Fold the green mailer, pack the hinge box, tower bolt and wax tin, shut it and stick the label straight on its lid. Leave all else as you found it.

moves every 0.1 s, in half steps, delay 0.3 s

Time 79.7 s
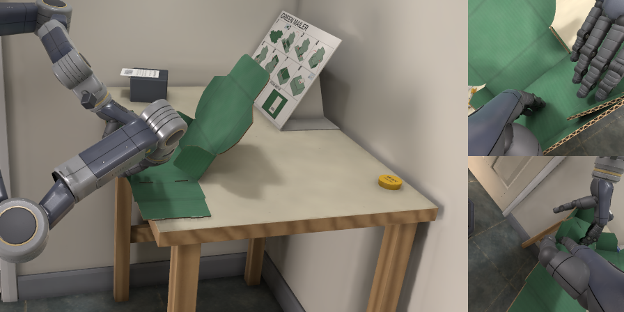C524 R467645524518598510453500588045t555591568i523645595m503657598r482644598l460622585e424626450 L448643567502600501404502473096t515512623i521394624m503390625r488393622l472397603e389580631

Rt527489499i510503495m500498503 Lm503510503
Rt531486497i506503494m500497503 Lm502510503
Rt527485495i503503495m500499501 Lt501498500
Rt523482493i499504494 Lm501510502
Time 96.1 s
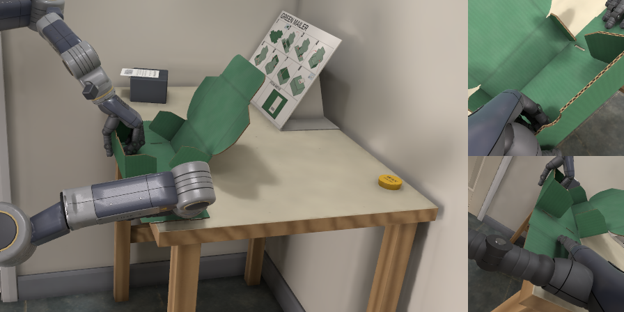C524 R482654502499599516485484598096t622502532i526644596m504656599r483646596l460622585e421625446 L445643572491600498402490483021t515480624i521448623m504439623r488443622l472441609e384578636

R499454503496496501500i502498502m503490510r499501500
R497432508503492501500i502504495m503497502r499502498
R496418517509490501500i501506494m500506494e531468496
R493426531512490502500i500505495m499509491 Le502498499
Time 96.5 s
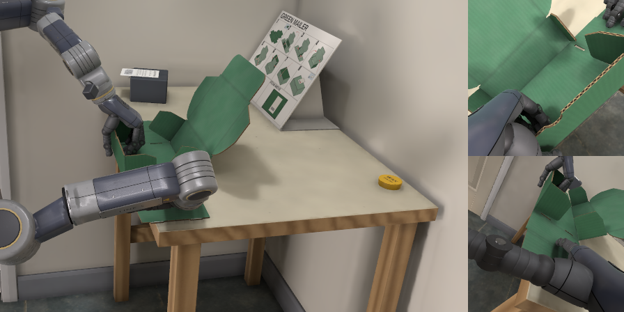C524 R482648502497599513483487598096t622502532i526637604m505645611r483644599l460622585e423623445 L445643572490600498402490483023t515482624i521449623m504440623r488443622l472441609e384578636

R491442547515490505500m498507493
R488470572517490506500i500501499
R486496594519490505500
R485514603519492505500m500501499
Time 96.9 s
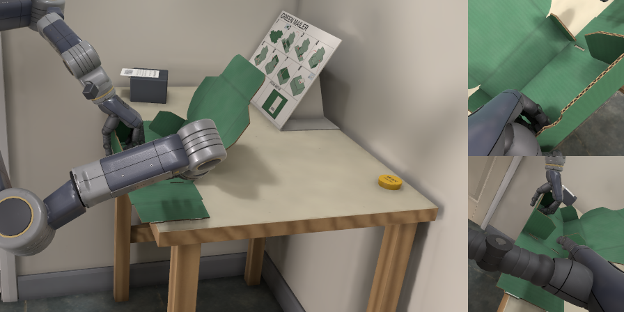C524 R481634507495598520477480595096t622502532i527643598m505651605r483645597l460622585e429618446 L445643572490600498402490483023t515482624i521448623m504439623r488443622l472441609e384577636

R484520601519494505500e507520545
R487526596517496504500e506518541
R489528591514498503500e504518542
R491530575510500504500
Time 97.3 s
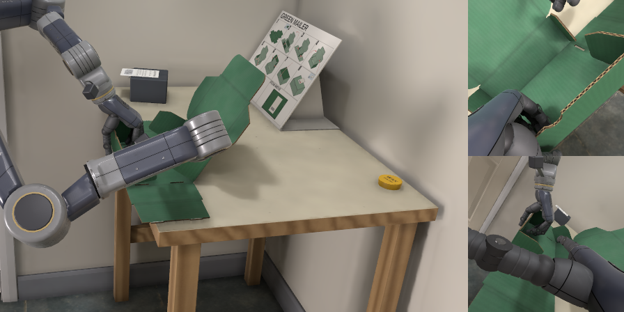C524 R478633528489594533472465589096t622502532i527644597m504653602r483645597l460622585e432622456 L445643572490600498402490483023t515482624i520448623m504439623r488443622l472441609e384577636

R496530553508502503500
R496530527
R497528508502500499500
R494522500
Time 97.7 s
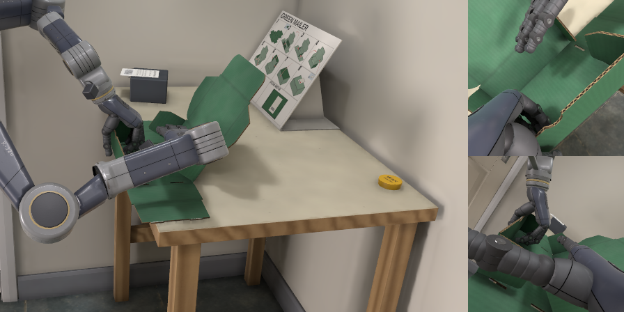C524 R476639546486590541472456585096t622502532i527644597m504654602r483645597l460622585e433625464 L445643572490600498402490483023t515482624i520448623m504439623r488443622l472441609e384577636

R488516498
R483512494
R479510491l500499502
R479510491l500498504
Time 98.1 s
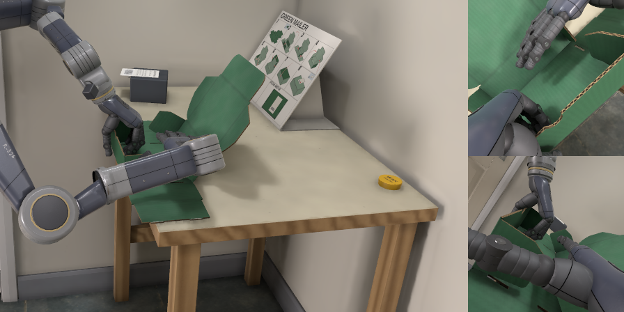C524 R475644549486589543472455585096t622502532i527644597m504654602r483645597l460622585e430628465 L445643572491600498402490483023t515482624i520448623m504439623r488443622l472441609e384577636

R480510493l500497504
R480510493l500498502
R480512493l500500499
R482514492501500502500l500504495
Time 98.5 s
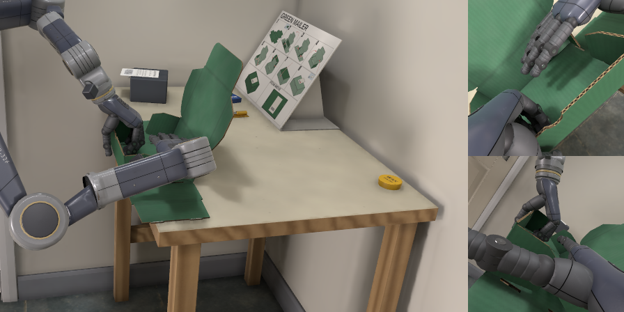C524 R470645547487589543472455585096t622502532i527644597m504654602r483645597l460622587e427631463 L445643572491600498402490483023t515482624i521448623m504439623r488443622l472441609e384577636

R484514493l500505493
R490514496499500498500l500506492
R495514498500500496500e491504493
R497516497500500496500l500500501
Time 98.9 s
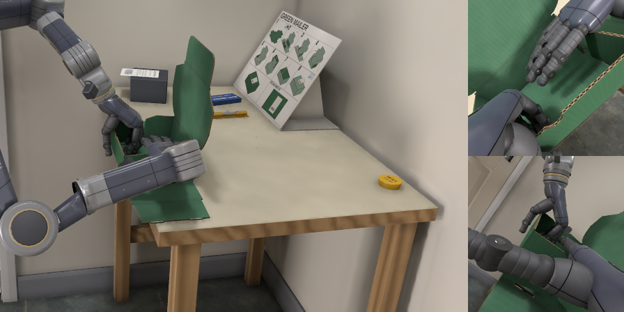C524 R466647546487589544472454584096t622502532i527644597m504654602r483645597l460622585e422634462 L445643572491600498402490483023t515482624i521448623m504439623r488443622l472441609e384577636

R498518494500498496500l499497504
R498520494
R498522494501500497500l498496506
R496522495
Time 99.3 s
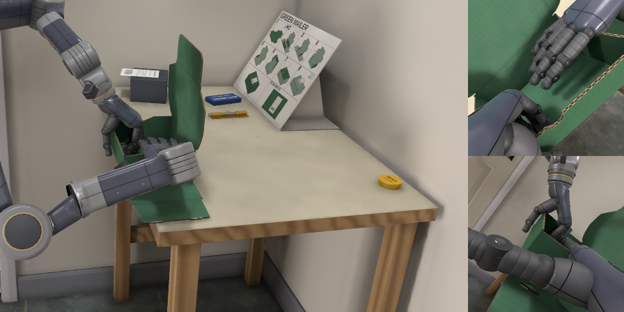C524 R466648545490589544470455584096t622502532i527644597m504654602r483645597l460626581e422634461 L445643572491600498402490483023t515482624i521448623m504439623r488443622l472441609e384577636

R494522496l500497504
R494522496l502497503
Rl503499501
Rl504501498
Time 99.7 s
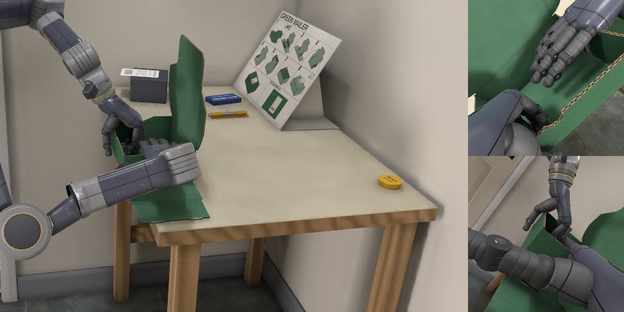C524 R467648545491589544470455584096t622502532i527644597m504654602r483645597l458622586e422634461 L445643572491600498402490483023t515482624i521448623m504439623r488443622l472441609e384577636

Rl503504495
Rl501506493 Lt500501500
Rl498504496 L498508501t500504500i501485503m500489503r499492501l499493502
Rl495500500 L498504501t500512500i501474504m499477503r499478502l498482502
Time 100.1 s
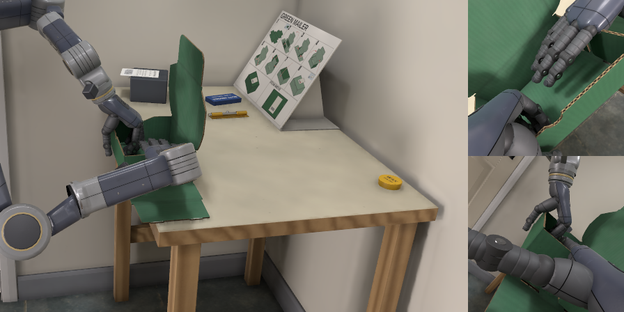C524 R467648544491589544471455584096t622502532i527644597m504654602r483645597l462621587e422634461 L445643572491600498402490483023t515482624i521448623m504439623r488443622l472441609e384577636

Rl493497503 L498496501t500517500i501462503m500471503r500465500l501472500
Rl493494506 L498488501t500515500i500466502m500475502l499476498
Rl496493507 L498472501501498497500i499471499m500482501l500482496
Rl501495506 L494452500501500493500i499481497m500489499r500493498l501490496
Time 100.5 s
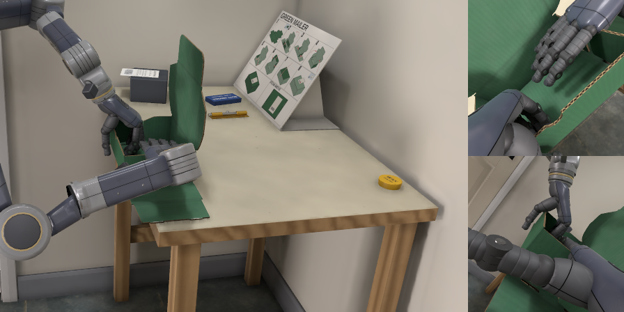C524 R467648544491589544471455584096t622502532i527644597m504654602r483645597l460625582e422634461 L444642572490600498402490483040t515489624i521438625m504429624r487429624l471429611e384576636

Rl506499502 L491432499502500488500i500494499m500495499r500497499e487460510
Rl508503497 L487422501502502488500i500501500m500499499
Rl508504495 L481428516501508491500
Rl508504495 L474444536501516493500i500503500
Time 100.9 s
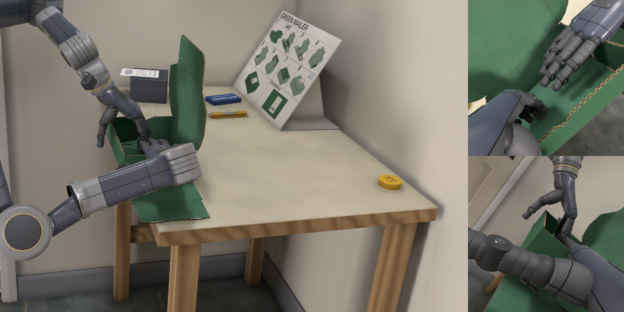C524 R467648545491589544470455584096t622502532i527644597m504654602r483645597l457619589e422634461 L444632573495600499402495483083t515501624i521401624m504404625r487406621l472407608e382571638

Rl504506493 L460468561499528492500e394496558
Rl498504495 L448488581497540493500i500501500e354516565
R491522499l491501499 L442500592498544494500e338532552
Rl492497503 L440502593498544494500e338538530
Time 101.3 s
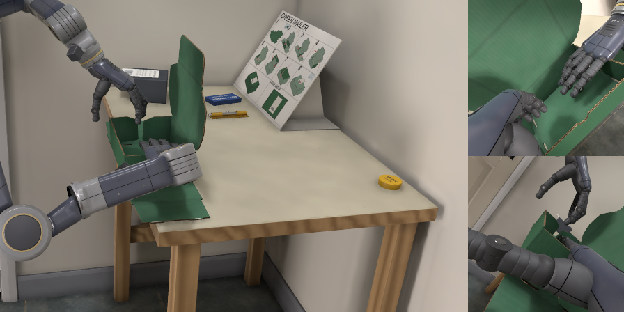C524 R467648544490589544471455584096t622502532i527644597m504654602r483645597l466623584e422634461 L439620578501600500400501492081t515501624i521405625m504405625r487405621l473408608e367566646

Rl492495505 L442500592499544492500
Rl494491509 L446500591499542492500
L448502590500542494500
Rl501496505 L446502586500542494500
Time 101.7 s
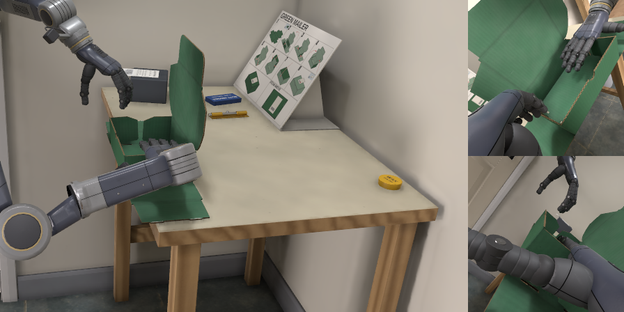C524 R467648545490589544471455584096t622502532i527644597m504654602r483645597l459625583e422634461 L427620599506600496403507524081t515501624i521406625m504405625r487405621l473408608e332575654

Rl507501500 L456500567500536494500
Rl508506495 L470500544500526496500e481522490
Rl507507492 L486500523500514500500
Rl507507492
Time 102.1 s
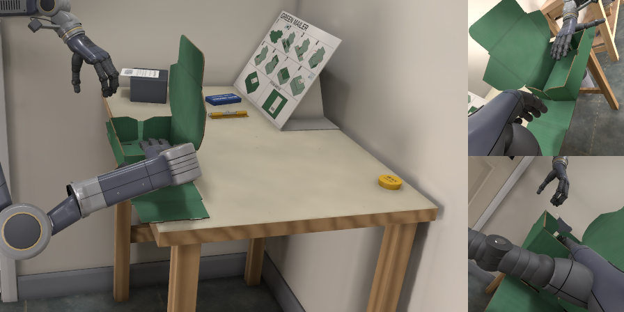C524 R467648545491589544470455584096t622502532i527644597m504654602r483645597l457618590e422633461 L415620620512599492417514554080t515501624i521406625m504405625r487405621l473408608e314588650

Rl504504495 L499500498
Rl500502497
Rl492500499
Rl491499500
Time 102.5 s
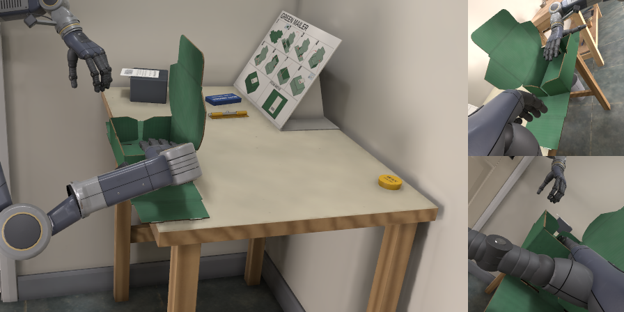C524 R467648545490589544471455584096t622502532i527644597m504654602r483645597l465626581e422634461 L413620623511599491421515559080t515501624i521406625m504405625r487405621l473408608e313589649

Rl492496504 Lt516490500i500501501m500490500r500493500l500493497
Rl493493507 Lt516475500i502486497m500486498r499486497l499495498
Rl497491509 Lt514475501m500486498r498486497l498496498
Rl502492509 Lt511470496i503486497m500486497r498486496l496496498
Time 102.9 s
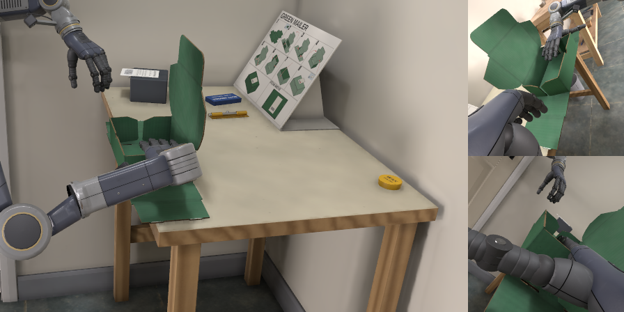C524 R467648545490589544471455584096t622502532i527644597m504654602r483645597l458626580e422634461 L413620623511599491421514559080t516501624i521406625m504405625r487405621l473407608e313589649

Rl509495507 Lt508467489i502486495m500486496r498486495
Rl509500502 Lt506468486i502487494m500486495r498487494l497494497
Rl507506495 Lt502470483i501491495m500486494r499487493l498493496
Rl507507493 Lt499474479i501492495m500486493r499487492l498494496
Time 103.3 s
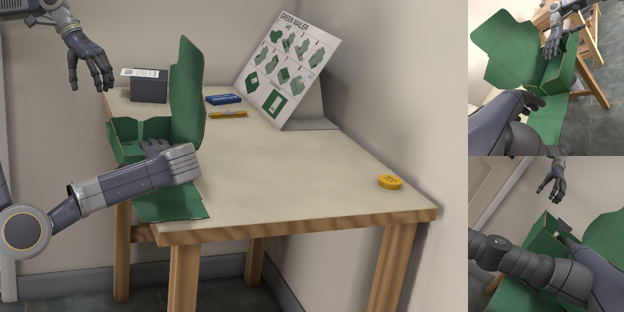C524 R467648545491589544470455584096t622502532i527644597m504654602r483645597l456617590e422634461 L413620623511599491421514559067t535470624i523390622m504387623r486388618l470401605e313589649

Rl503504495 Lt498478480i501491494m500488494r499488492l498494496
Rl498503496 Lt499482481i501490493m500491495r499490493l498494496
Rl491502496 Lt504487485i501491493m500494497r499493495l498494496
Rl491502496 Lt506492490i501491493m500495498r499495496
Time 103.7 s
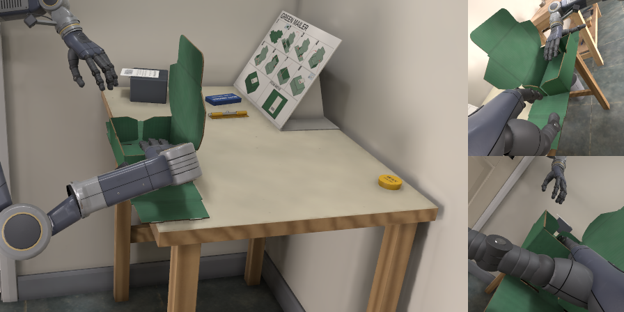C524 R467648545491589544470455584096t622502532i527644597m504654602r483645597l466623586e422634461 L413620623511599491421514559044t539432602i525378616m504369615r484371609l468394601e313589649

Rl491501497 Lt507495493i501492493r500496497l498496497
Rl492498500 L497504499t508497493i501493493m500496499r500496497l498496497
Rl496496504 L490516506499500498500t507497492m500496498l499496496
R494522496l503494507 L481534516498502494500t506497492i500494494m500496498r500497498l499496496
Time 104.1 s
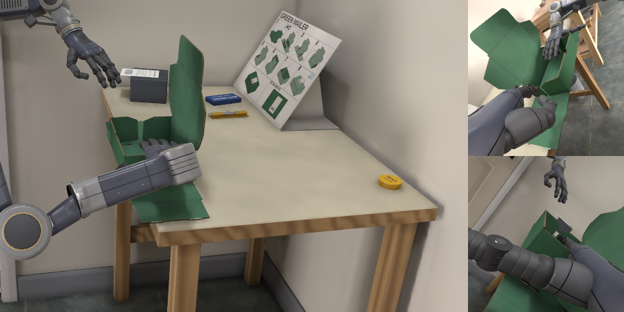C524 R467648545490589544471455584096t622502532i527644597m504654602r483645597l457625582e422634461 L413620623511599491421514559039t544416584i526364606m504360611r483361602l466387596e313589649

R493522494l510495507 L467556526494504491500t504496492i500496495m500495497r500497497
R493522494l510496506 L459570532492504490500t503497493i500497496m501496497e454562460
R493522494l509498503 L458574534492502490500t502497494m501496496l499496496e459560456
Rl507500501 L458576534492502490500m500496496l499496496e467558455
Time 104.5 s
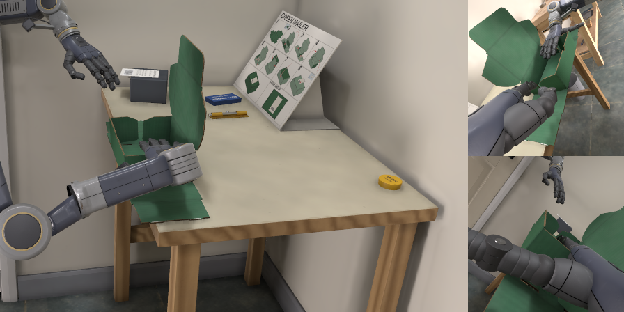C524 R467648544491589544470455584096t622502532i527644597m504654602r483645597l457620587e422634461 L408628627515598488422519560041t552412574i526358598m504354608r483357599l464384593e308597645

Rl503503498 L458576534491504488500t500499498m500497498e474554457
R494522496l497505495 L462576528494504490500l498496496e484548461
Rl490506492 L474578517495500493500t499500499m500498499l498497496e493542466
Rl491502496 L492574501497496497500m500498498l498497496e499538470
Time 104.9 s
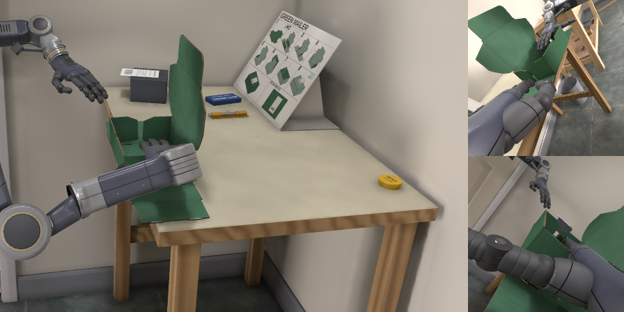C524 R467648544490589544471455584096t622502532i527644597m504654602r483645597l467619590e422634461 L400643633522596482425528560041t554410568i527357597m504350604r483355597l464381590e299610635

Rl491502496 L514564481499490498500l499497496e505536474
Rl492501496 L533546470502486499500t499500500e507528480
Rl495502496 L543516468502486499500l499497496
Rl501503496 L543490472500488500500t499501500l499497496
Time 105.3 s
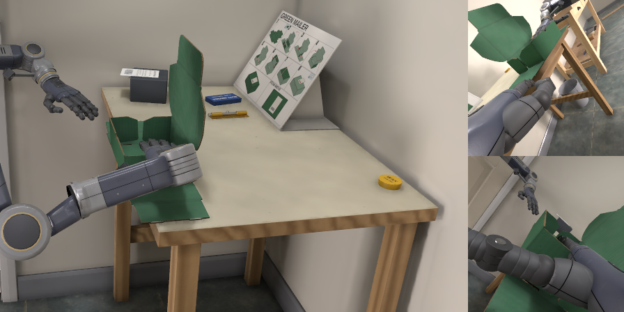C524 R467648544490589544470455584096t622502532i527644597m504654602r483645597l459623585e422634461 L397659636527594478426534557043t553410567i527357597m504347603r483355597l462379588e299619628

Rl508504495 L531470486t499501499l499497496
Rl508504495 L524454501501504502500r499500500l499497496
Rl508504495 L526444517503518503500t499501499r499500501
Rl507503495 L534438525504530505500t500501500r499501502e563448572
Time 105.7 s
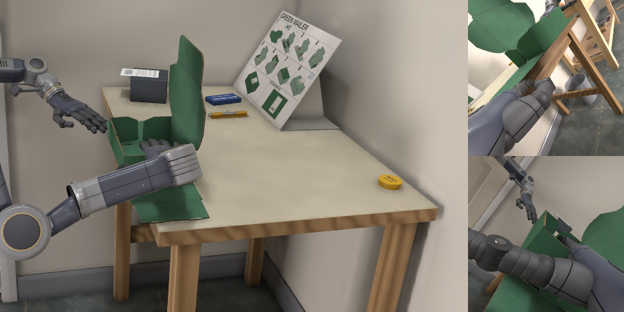C524 R467648544491589544470455584096t622502532i527644597m504654602r483645597l455625582e422634461 L405662630529594481421535550043t552410567i527357597m504347602r483356597l461377586e301621628

Rl503503495 L540432529507542508500t503499501r499501502l500499499e588430581
Rl497502497 L547428526512550508500r499500500e610422575
Rl491502496 L555426513514552509500r499498496e621418559
Rl491501497 L556426495514550509500r500496495e621422540
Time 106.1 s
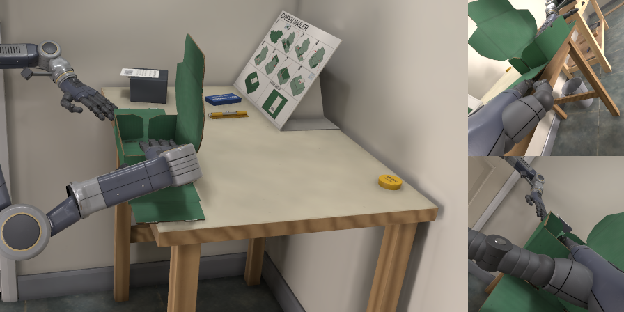C524 R467648544491589544470455584096t622502532i527644597m504654602r483645597l466628579e421634461 L412649634522595479429530564044t551411567i527357597m504347602r482356599l461375583e315610643

Rl491499500 L554428478514542509500t501500500r501496495e608428522
Rl493495505 L545440471514530507500t502500501r502496495
Rl497493509 L530460473510518504500m498499500r502496495
Rl504493510 L516476481507510501500t499500500m497499499r502496495
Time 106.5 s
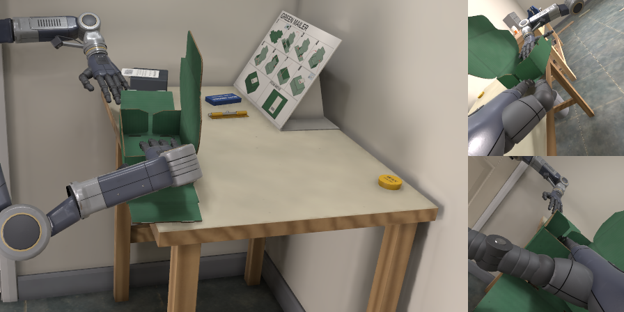C524 R467648544491589544470455584096t622502532i527644597m504654602r483645597l457630575e421634461 L423633636508598483458518589042t555409568i527357597m505347602r482358601l461375582e340593652

Rl510494509 L507490491m496499499
Rl510493509 Lm495500500r501496495
Rl510494506 L499500498t501500500m495501501r500496495
Rl508498502 Lm495501500
